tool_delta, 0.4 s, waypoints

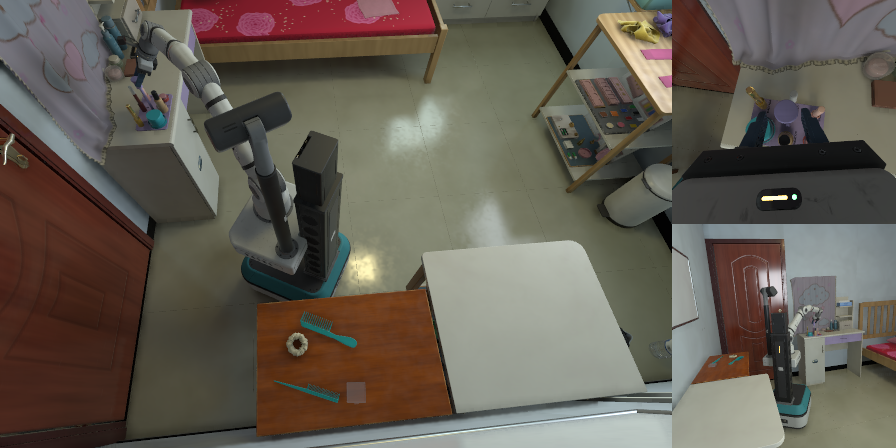R -792 1030 1166, -59 79 -19, -32 -1 95, 49. Base. Camera 1194, 2 90 44, 100 -2 0

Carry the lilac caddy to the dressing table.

R501448424500500500500 B500500500
